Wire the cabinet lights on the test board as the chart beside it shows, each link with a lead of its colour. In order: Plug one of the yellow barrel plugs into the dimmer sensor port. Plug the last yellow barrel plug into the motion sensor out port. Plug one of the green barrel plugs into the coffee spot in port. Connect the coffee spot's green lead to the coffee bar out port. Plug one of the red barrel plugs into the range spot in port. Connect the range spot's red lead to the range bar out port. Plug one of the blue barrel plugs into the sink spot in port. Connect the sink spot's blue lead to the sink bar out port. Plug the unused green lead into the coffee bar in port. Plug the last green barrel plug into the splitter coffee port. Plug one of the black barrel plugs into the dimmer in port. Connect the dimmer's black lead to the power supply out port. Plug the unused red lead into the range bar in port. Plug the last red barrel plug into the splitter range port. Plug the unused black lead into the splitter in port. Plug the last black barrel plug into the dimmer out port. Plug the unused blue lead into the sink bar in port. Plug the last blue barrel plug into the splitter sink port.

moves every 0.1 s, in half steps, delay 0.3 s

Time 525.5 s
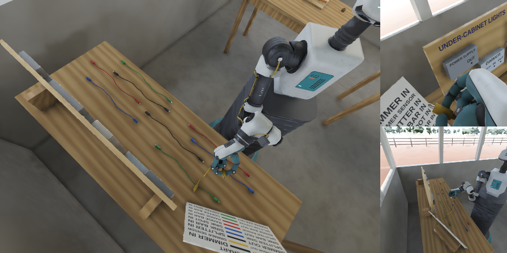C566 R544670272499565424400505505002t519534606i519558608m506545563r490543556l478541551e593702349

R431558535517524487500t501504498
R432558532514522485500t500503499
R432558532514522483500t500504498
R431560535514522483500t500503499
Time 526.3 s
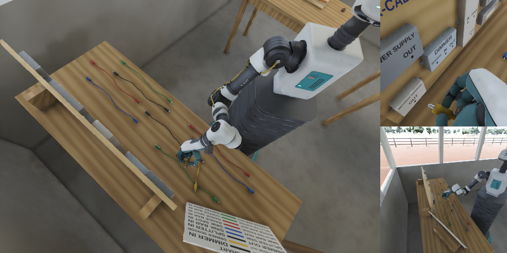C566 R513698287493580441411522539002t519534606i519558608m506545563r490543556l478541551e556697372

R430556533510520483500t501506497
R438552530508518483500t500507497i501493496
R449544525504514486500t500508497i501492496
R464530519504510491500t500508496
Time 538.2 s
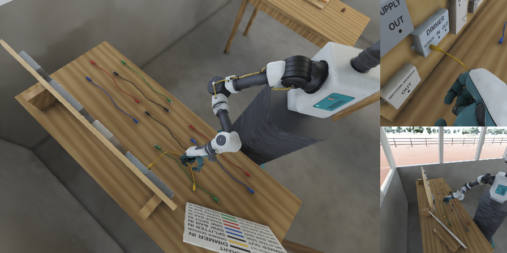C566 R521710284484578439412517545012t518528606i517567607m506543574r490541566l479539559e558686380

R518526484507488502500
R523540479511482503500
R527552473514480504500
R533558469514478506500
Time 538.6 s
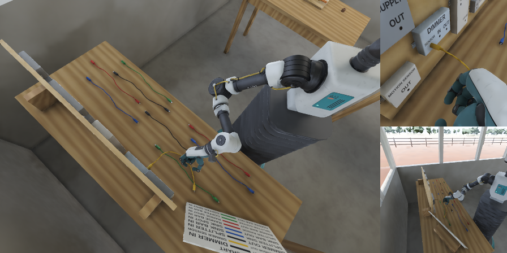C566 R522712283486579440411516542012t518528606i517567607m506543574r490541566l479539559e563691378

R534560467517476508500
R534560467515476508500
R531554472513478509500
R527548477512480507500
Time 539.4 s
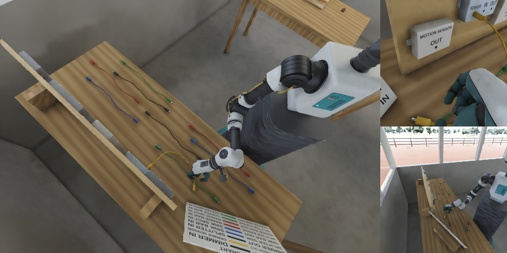C566 R534736272495589456401501514012t518528606i517567607m506543574r490541566l479539559e589707365

hold
hold
hold
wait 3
R499502498
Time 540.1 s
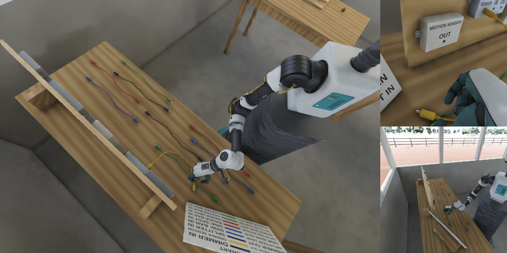C566 R535738271496590457401501511012t518528606i517567607m506543574r490541566l479539559e590707364

R496510495501498502500
R492520486499496502500
R490530480498494501500
R490536480500492500500
R490538482500494500500
R495534489500496500500
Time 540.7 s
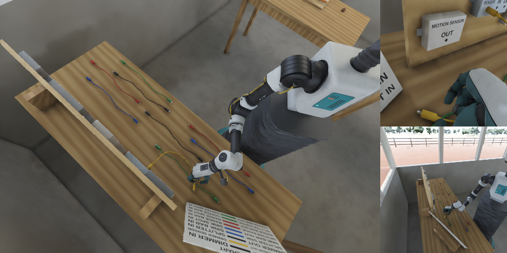C566 R534742269496590456400500509012t518528606i517567607m506543574r490541566l479539559e590707363

R498528494
R501522498
R502518499
R502512499
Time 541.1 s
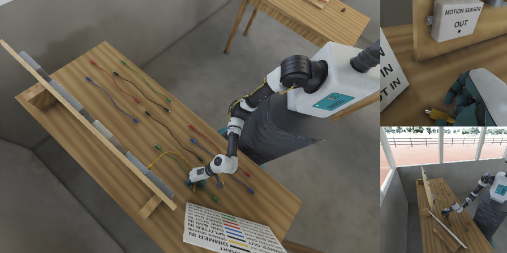C566 R532750266498590456400500505012t518528606i517567607m506543574r490541566l479539559e590707360

R502506499
hold
hold
Rt500504501i501495501
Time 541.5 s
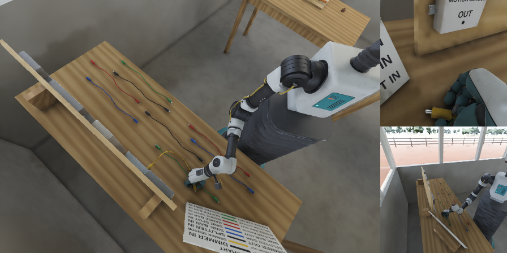C566 R532753265498590456400500505012t517528606i517567607m506543574r490541566l479539559e591707359

Ri501495500
Ri501495500
Rt499499500i500495500
R500504500i500495500
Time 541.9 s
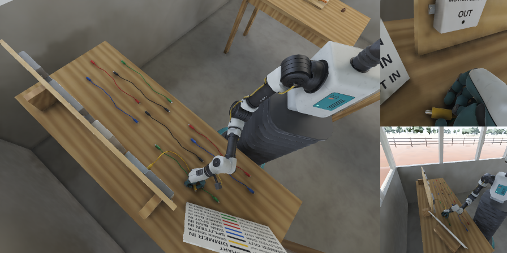C566 R532753265498590456400500505010t518528606i518564608m506543574r490541566l479539559e591707359

Ri500495500
Ri501495500
Ri501495500
Ri500499500
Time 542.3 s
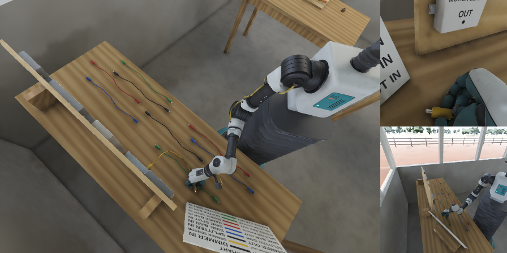C566 R532753265498590456400500505007t518529606i518558608m506543574r490541566l479539559e591707359

Rt500504499i500497498m500500499
Rt500508498i501493496m500500497r500500497l501501498
Rt501510497i502491495
Rt500510496i502490495m500500497r500500497l501500497
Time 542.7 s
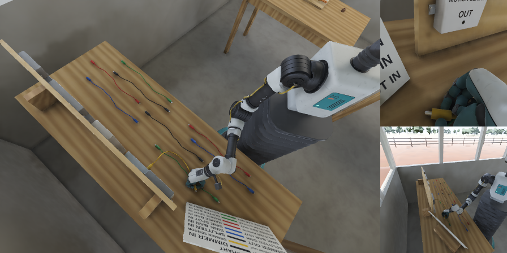C566 R532753265498590456400500505006t518528606i519555608m506543574r490541566l479539559e591707359

Rm500500497r500500497l500500498
Rt499509495i501489494m500500497l500500498
Rm500500497r500500497l500500498
hold
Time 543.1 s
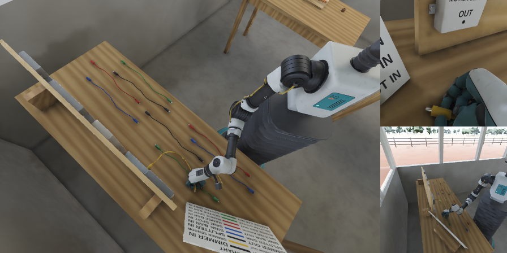C566 R532753265498590456400500505002t519532607i520555608m506544571r490541563l479539557e591707359

Rm500500497r500500497l500501498
R501500502
R501492502t499509495m500500497r500501498l500501498
R501478502499502502500
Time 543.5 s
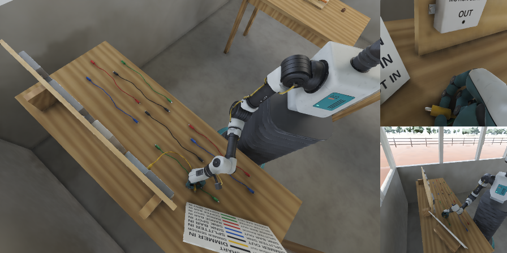C566 R532753265498590456400500505002t519533607i521555608m506544567r490540559l479539554e591707359

R502452501496506501500m500501498r499501499l500501498
R501434504498510501500t500506496i499491496r499501499
R491430511498514501500t500504497i498493497m500501499
R478438523500518500500r500501499
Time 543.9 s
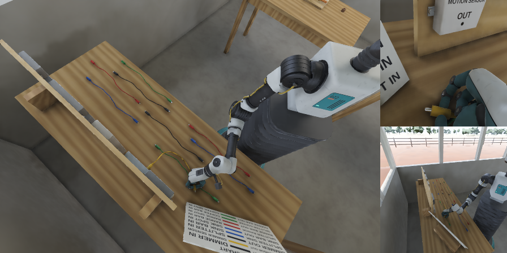C566 R532751266497589455400500507002t518533607i522555608m506544564r490541557l478541552e590707360

R460456541504524499500
R449474553508530498500r500501500
R442484557508534498500i502492496m500500501
R441490549508536498500i502491495
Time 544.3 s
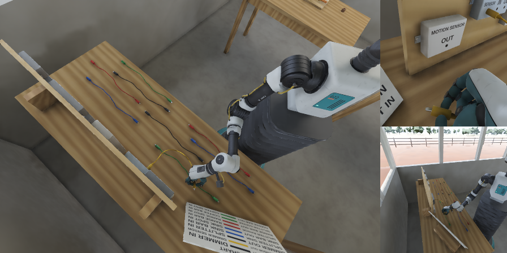C566 R528737269491589455402500518003t518533607i518556609m506545563r490542556l478541551e584705362

R449494526508538498500t499504497
R457494502506538498500
R468496484502534501500t499505497m500500499
R478496475501528502500t499504497
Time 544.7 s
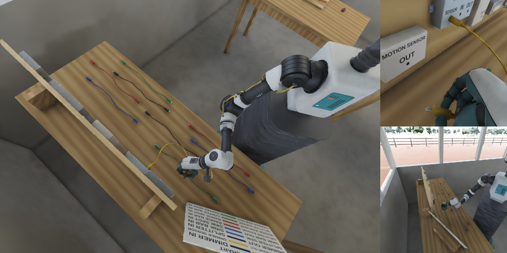C566 R515735281483591463410500543003t518533607i519556609m506545564r490543556l478542551e576701361

R487496479500520500500
R494496487500512500500
Rm500500501
Rl500500501
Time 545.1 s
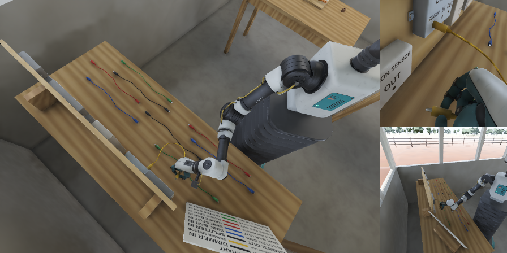C566 R508735278475592469422500562002t518533607i519556609m506545563r490543556l478542551e576700347

hold
hold
R496496495500502500500
R493496490500506500500
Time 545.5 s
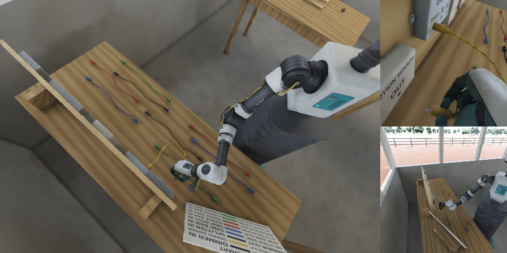C566 R507735277474592470424500565002t518533607i519556609m506545564r490543556l478542551e576700346

R486496481499510502500
R477496473497512503500
R474496470497512503500
R477496471497512503500
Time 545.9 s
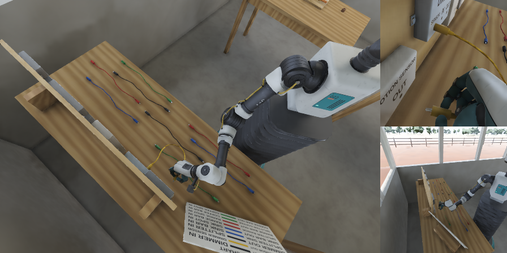C566 R506734275473592471426500567003t518533607i519556609m506545564r490543557l478542552e576699341

R483494478497510503500
R489494484
R496496493500502500500t498504497m500500499r500500499l500500499
R498494494i501490494
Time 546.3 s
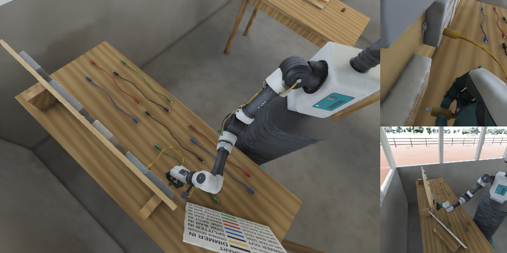C566 R500735269469591472433500574003t518533607i519556609m506545564r490543557l478542552e576695331

R499496496t499506497i502489494
Rt500507496i503488493
Rt500508495i502487492
Rt501509495i501487492
